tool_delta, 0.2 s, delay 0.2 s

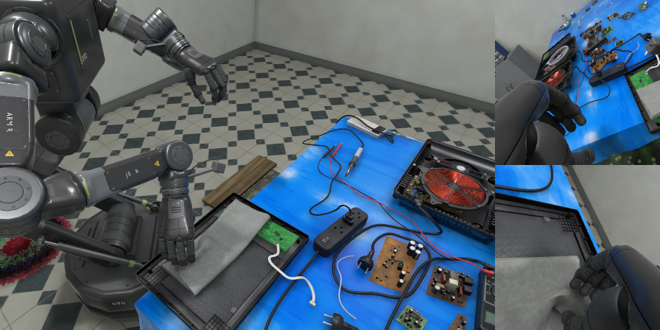R -138 623 452, 1 100 -6, 14 -7 -99, 27, tips 15 28 124, 21 70 125, 4 70 125, -13 71 122, -28 72 109. L -105 401 775, 23 97 -13, -84 26 47, 28, tips 15 -25 124, 21 -68 125, 4 -68 125, -12 -69 122, -28 -71 109. Camera 667, 0 63 78, 100 0 0

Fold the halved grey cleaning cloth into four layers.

R500501513503500500503t499496500i500499500m500500500r500500500l500500500 L500500500t500500500m500499500r500500500l500500501
